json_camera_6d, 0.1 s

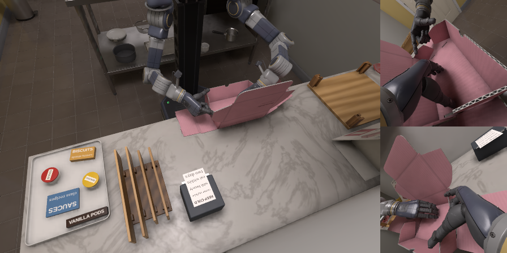R 103 -95 864, 92 -6 38, 24 87 -43, 84, tips 17 -30 115, 19 103 125, 5 35 68, -8 27 71, -18 27 77. L 251 -85 943, 1 67 74, 95 -24 20, 92, tips 13 7 124, 20 -100 126, 4 -100 125, -13 -100 122, -28 -100 105. Base. Camera 1567, 3 -55 -83
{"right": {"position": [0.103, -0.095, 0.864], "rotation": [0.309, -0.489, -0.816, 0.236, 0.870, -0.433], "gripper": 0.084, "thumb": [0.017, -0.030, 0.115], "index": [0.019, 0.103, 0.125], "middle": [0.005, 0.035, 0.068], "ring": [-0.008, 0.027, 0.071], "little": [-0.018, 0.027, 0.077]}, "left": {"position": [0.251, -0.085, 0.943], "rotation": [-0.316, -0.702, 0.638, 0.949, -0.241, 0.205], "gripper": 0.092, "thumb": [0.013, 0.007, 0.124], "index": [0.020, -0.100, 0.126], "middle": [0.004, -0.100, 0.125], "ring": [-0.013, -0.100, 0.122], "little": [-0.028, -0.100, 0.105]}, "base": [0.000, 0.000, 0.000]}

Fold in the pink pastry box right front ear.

{"right": {"position": [0.100, -0.100, 0.873], "rotation": [0.312, -0.482, -0.818, 0.238, 0.874, -0.424], "gripper": 0.083, "thumb": [0.017, -0.030, 0.114], "index": [0.018, 0.099, 0.126], "middle": [0.005, 0.037, 0.066], "ring": [-0.009, 0.029, 0.068], "little": [-0.016, 0.027, 0.074]}, "left": {"position": [0.253, -0.076, 0.957], "rotation": [-0.312, -0.712, 0.629, 0.950, -0.248, 0.190], "gripper": 0.076, "thumb": [0.015, -0.001, 0.126], "index": [0.021, -0.099, 0.126], "middle": [0.004, -0.098, 0.126], "ring": [-0.013, -0.100, 0.122], "little": [-0.028, -0.100, 0.105]}, "base": [0.000, 0.000, 0.000]}
